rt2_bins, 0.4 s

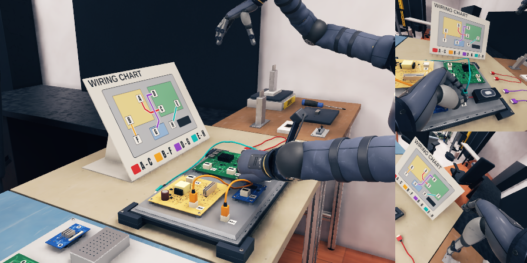R 605 -165 340, 0 0 -100, 100 0 0, 96, tips 15 -12 123, 21 106 124, 4 106 125, -13 107 122, -28 104 102. L 460 245 65, -11 -78 -62, -98 18 -5, 2, tips 18 -35 124, 16 -57 126, 7 -45 62, -10 -43 56, -22 -42 51. Camera 383 1068 425, 26 -91 -31, -96 -28 0

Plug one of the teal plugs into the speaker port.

0 128 128 128 128 128 128 0 128 128 128 128 128 128 128 128 128 128 128 128 128 128 128 128 128 128 128 128 128 234 128 138 130 127 117 130 128 128 128 128 128 128 128 128 128
